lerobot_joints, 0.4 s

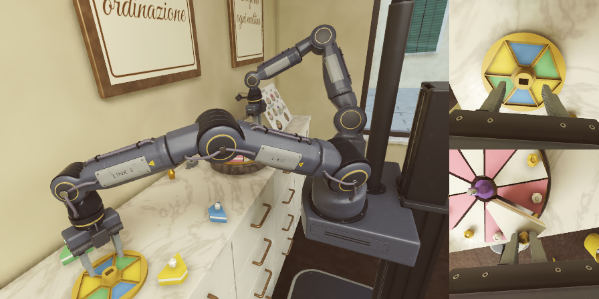R joints -7 23 3 98 -25 70 25, 441 -203 166, -7 -5 -100, -7 -100 6, 18. L joints 34 54 -5 36 -12 79 -49, 539 589 66, 0 -1 -100, -24 -97 1, 60. Torso joints 570. Base. Camera 43 817 516, 46 -80 -38, -88 -47 -8
{"right_j1.pos": -7.0, "right_j2.pos": 22.6, "right_j3.pos": 3.2, "right_j4.pos": 97.8, "right_j5.pos": -24.8, "right_j6.pos": 69.7, "right_j7.pos": 25.5, "right_grip.pos": 16, "left_j1.pos": 34.0, "left_j2.pos": 54.3, "left_j3.pos": -4.9, "left_j4.pos": 35.6, "left_j5.pos": -12.1, "left_j6.pos": 78.5, "left_j7.pos": -49.1, "left_grip.pos": 54, "t1.pos": 570.4, "forward.pos": 0.0, "left.pos": 0.0, "turn_left.pos": 0.0}

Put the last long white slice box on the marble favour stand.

{"right_j1.pos": -6.0, "right_j2.pos": 25.9, "right_j3.pos": 2.2, "right_j4.pos": 101.3, "right_j5.pos": -26.4, "right_j6.pos": 62.4, "right_j7.pos": 26.5, "right_grip.pos": 13, "left_j1.pos": 34.4, "left_j2.pos": 55.3, "left_j3.pos": -4.9, "left_j4.pos": 36.8, "left_j5.pos": -12.0, "left_j6.pos": 76.1, "left_j7.pos": -49.0, "left_grip.pos": 54, "t1.pos": 570.4, "forward.pos": 0.1, "left.pos": 0.1, "turn_left.pos": 0.0}
